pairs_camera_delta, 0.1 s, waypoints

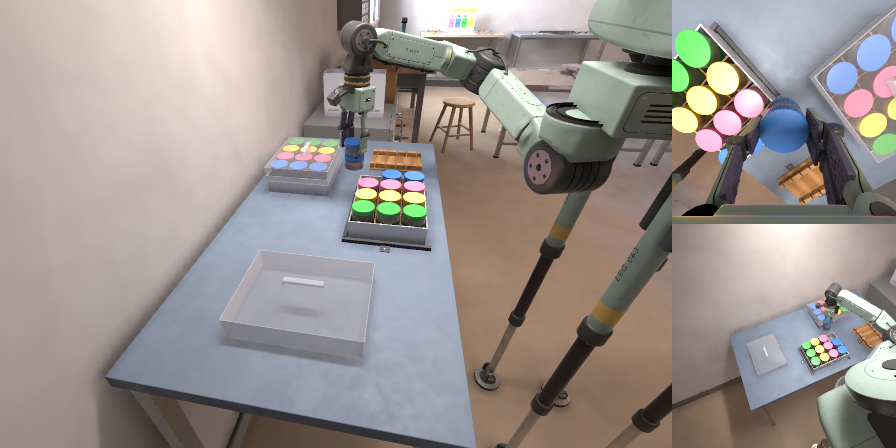R 51 -219 882, 0 81 58, -62 -46 64, 54. Base. Camera 506, -1 -82 -58

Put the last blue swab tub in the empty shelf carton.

position x=+33 y=-1 z=+4 rotation rx=-0.1 ry=+2.2 rz=+1.0 grip=-2 | base forward=-1 left=-1 turn_left=+0.0
